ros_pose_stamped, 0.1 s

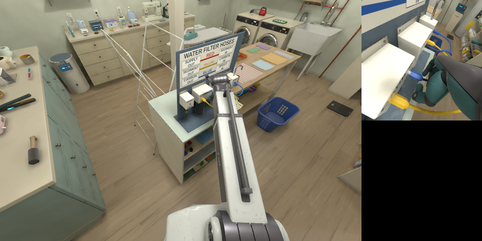R 727 -35 1091, 13 32 -94, 57 -80 -20, 9, tips 18 28 104, 18 68 105, 6 36 87, -9 32 79, -18 32 70. Base. Head 0 49. Camera 32 171 1682, 66 0 -75, 0 -100 0
pose: {position: {x: 0.7272, y: -0.0345, z: 1.0910}, orientation: {x: -0.942, y: -0.286, z: -0.112, w: 0.138}}
gripper: {position: 0.0093}
thumb: {thumb_x: 0.0180, thumb_y: 0.0279, thumb_z: 0.1043}
index: {index_x: 0.0180, index_y: 0.0679, index_z: 0.1055}
middle: {middle_x: 0.0059, middle_y: 0.0364, middle_z: 0.0867}
ring: {ring_x: -0.0090, ring_y: 0.0318, ring_z: 0.0788}
little: {little_x: -0.0184, little_y: 0.0325, little_z: 0.0704}
base: {forward: 0.0000, left: 0.0000, turn_left: 0.000}
head: {pan: 0.000, tilt: 0.849}

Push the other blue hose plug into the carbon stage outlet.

pose: {position: {x: 0.7276, y: -0.0329, z: 1.0931}, orientation: {x: -0.942, y: -0.285, z: -0.112, w: 0.138}}
gripper: {position: 0.0083}
thumb: {thumb_x: 0.0180, thumb_y: 0.0289, thumb_z: 0.1033}
index: {index_x: 0.0178, index_y: 0.0675, index_z: 0.1052}
middle: {middle_x: 0.0060, middle_y: 0.0368, middle_z: 0.0872}
ring: {ring_x: -0.0089, ring_y: 0.0318, ring_z: 0.0785}
little: {little_x: -0.0181, little_y: 0.0328, little_z: 0.0703}
base: {forward: 0.0002, left: 0.0001, turn_left: 0.000}
head: {pan: 0.000, tilt: 0.847}
